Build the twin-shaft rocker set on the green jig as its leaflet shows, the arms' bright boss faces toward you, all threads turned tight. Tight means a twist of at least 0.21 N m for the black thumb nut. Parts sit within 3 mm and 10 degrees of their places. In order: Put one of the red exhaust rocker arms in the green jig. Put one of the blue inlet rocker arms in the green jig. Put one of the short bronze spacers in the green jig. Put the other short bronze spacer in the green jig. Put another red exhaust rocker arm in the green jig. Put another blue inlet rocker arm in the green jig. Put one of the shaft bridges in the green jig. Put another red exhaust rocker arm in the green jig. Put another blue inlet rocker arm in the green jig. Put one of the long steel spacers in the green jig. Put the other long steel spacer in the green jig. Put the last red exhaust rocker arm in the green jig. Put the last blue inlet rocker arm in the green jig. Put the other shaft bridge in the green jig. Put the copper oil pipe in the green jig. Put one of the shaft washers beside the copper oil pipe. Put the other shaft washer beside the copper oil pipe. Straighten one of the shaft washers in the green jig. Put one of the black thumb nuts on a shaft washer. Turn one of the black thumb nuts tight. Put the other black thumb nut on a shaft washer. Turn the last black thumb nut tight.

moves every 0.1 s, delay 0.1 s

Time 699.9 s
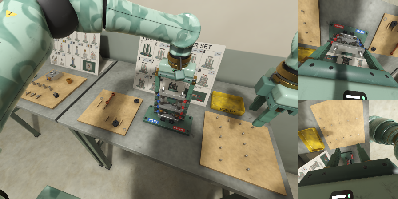C547 R577576307500600501464500407050e624542256 L523584340500600500406500535105e456513319

L499498500
L499492500
L500483500
L499470500500501500500
L496463500500503500500
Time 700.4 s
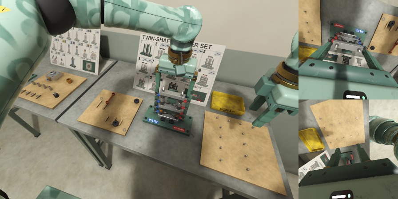C547 R577576306500600500464500407050e624542256 L523579340500600500406500535105e455511318

L485471504500513500500
L472487508500524500500
L458504513499536500500
L449516517499544500503
L446524519500542500500
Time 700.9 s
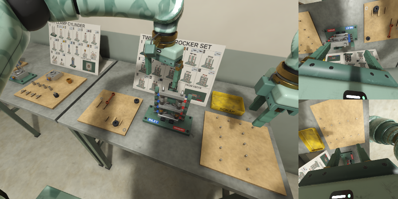C547 R577576307500600501464500407050e624542256 L509572345500600499430501571105e443509319

L447529520500536500500
L450533520500530500500e461528499
L452535521500526500500e466529497
L453536522500522500500e469530495
L454538522501520500500
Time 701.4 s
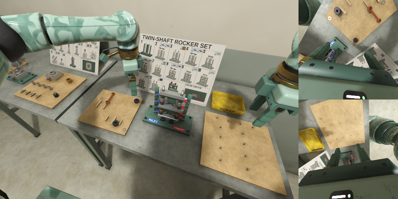C547 R577576306500600501464500407050e624542256 L481589357501600499484501599108e420526320

L455539522501518501500
L456539522501517501500
L459537521501516500500
L463533519501514500500
L473523514501510500500
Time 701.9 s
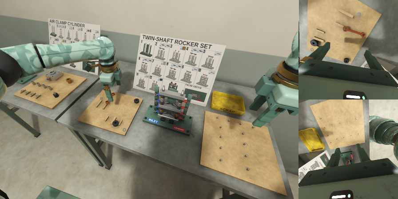C547 R577576306500600501464500407050e624542255 L459608368500600500514500599108e408541316

L485514509501506500500
L494506504
hold
L500499500
hold
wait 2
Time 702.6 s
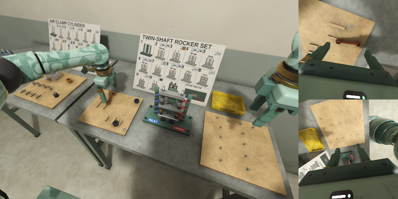C547 R577576306500600500464500407050e624542256 L451615372500600500524500597108e407546315

hold
hold
L501499500
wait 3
L497506501495498499489
L494513502491497498500
L495518501493498498500
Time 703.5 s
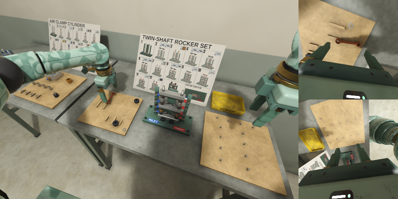C547 R577576306500600501464500407050e624542256 L450616373501600498523502597096e408547316

L497518500497499499500
L499511499499499500500
hold
hold
hold
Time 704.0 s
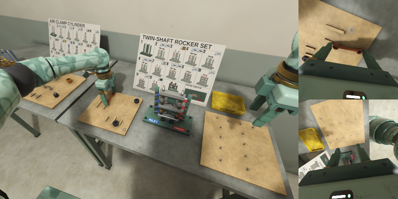C547 R577576306500600501464500407050e624542256 L449623373503599490521509597097e412551317

hold
L500500499500500500490
hold
L500500500
hold
hold
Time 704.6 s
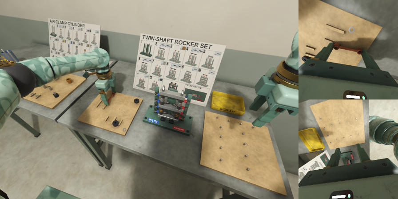C547 R577576306500600500464500407050e624542256 L449623373502599490521509597089e412551317

L500500499500500500496
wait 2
L500492500
L500481499501501500500
L503464498501507500500
L507451495500515499500e494475500
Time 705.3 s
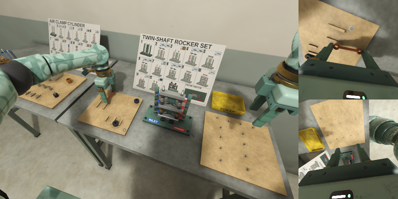C547 R577576306500600500464500407050e624542255 L449620373502600491521508597089e411549317

L515444490501531497500
L522443486502545496500
L526442484502552497500
L528442483501554497500
L532445482501552497500
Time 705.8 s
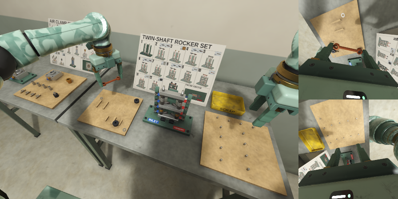C547 R577576306500600500464500407050e624542256 L458591367502600493575503566089e408537317

L537450481502549497500
L545459479502543498500
L551469477502536499500
L556481476502528499500
L559491476501520499500
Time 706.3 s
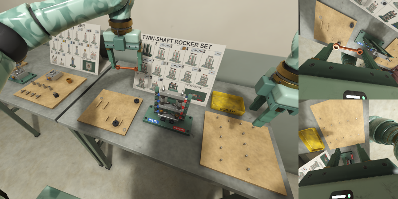C547 R577576306500600500464500407050e624542256 L483566355501600497598499481089e420528320

L560500476501512500500
L559506477502506500500
L556510479
L550511482502500499500
L536509487
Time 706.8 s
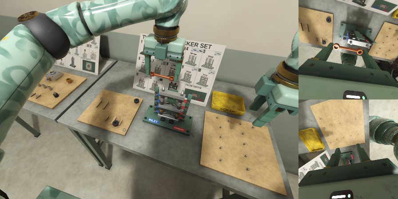C547 R577576306500600500464500407050e624542256 L514568343499600499594500465089e444526323

L522505492
L510502496
hold
hold
hold
hold
